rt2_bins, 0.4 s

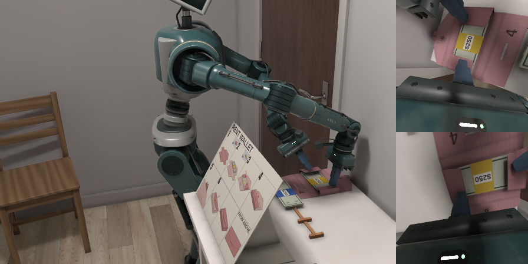R 511 -317 27, -19 -4 -98, -21 98 0, 0. L 446 -217 41, 51 -30 -80, -85 -28 -44, 0. Base. Camera 66 -1637 828, -1 92 -40, 100 -1 -6

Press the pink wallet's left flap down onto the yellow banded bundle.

0 128 128 128 128 128 128 255 126 122 120 132 109 132 255 128 128 128
